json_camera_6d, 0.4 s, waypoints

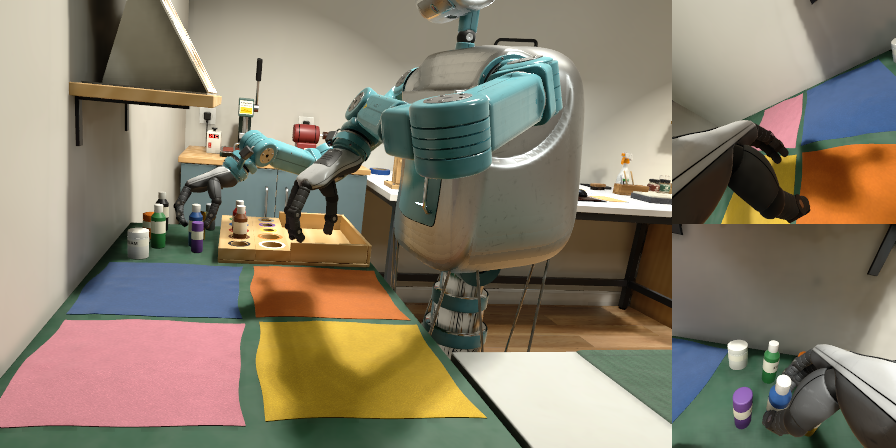R -311 -7 1125, -13 95 -29, -99 -11 9, 37, tips 15 21 125, 21 73 125, 5 72 125. L -39 9 843, -9 97 22, 66 -10 74, 60, tips 15 -10 124, 21 -85 125, 4 -84 125. Base. Camera 1131, 9 -97 -22
{"right": {"position": [-0.311, -0.007, 1.125], "rotation": [-0.056, -0.296, -0.954, -0.990, -0.111, 0.093], "gripper": 0.037, "thumb": [0.015, 0.021, 0.125], "index": [0.021, 0.073, 0.125], "middle": [0.005, 0.072, 0.125]}, "left": {"position": [-0.039, 0.009, 0.843], "rotation": [-0.741, -0.216, 0.635, 0.664, -0.105, 0.740], "gripper": 0.060, "thumb": [0.015, -0.010, 0.124], "index": [0.021, -0.085, 0.125], "middle": [0.004, -0.084, 0.125]}, "base": [0.000, 0.000, 0.000]}

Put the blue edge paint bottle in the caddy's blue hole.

{"right": {"position": [-0.312, -0.008, 1.125], "rotation": [-0.056, -0.296, -0.954, -0.990, -0.111, 0.093], "gripper": 0.023, "thumb": [0.015, 0.028, 0.125], "index": [0.021, 0.066, 0.125], "middle": [0.005, 0.064, 0.125]}, "left": {"position": [-0.039, 0.009, 0.844], "rotation": [-0.742, -0.215, 0.635, 0.664, -0.106, 0.740], "gripper": 0.060, "thumb": [0.015, -0.009, 0.124], "index": [0.021, -0.084, 0.125], "middle": [0.004, -0.084, 0.125]}, "base": [0.000, 0.000, 0.000]}
